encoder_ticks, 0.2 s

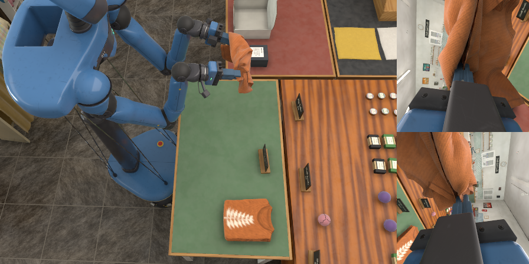R joints -25 30 137 -18 -92 -86, 585 -55 638, 97 11 -24, 24 3 97, 5. L joints -6 23 142 6 -88 -86, 583 139 607, 95 -21 -23, -25 -6 -97, 4. Torso joints 819. Base. Camera 508 -812 1699, -6 43 -90, 100 3 -5
1762,2394,3609,1843,1002,1068,5,1981,2304,3666,2122,1045,1075,4,819,0,0,2048

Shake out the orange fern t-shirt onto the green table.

1779,2370,3629,1887,1008,1060,2,1990,2336,3680,2107,992,1029,6,819,0,0,2048
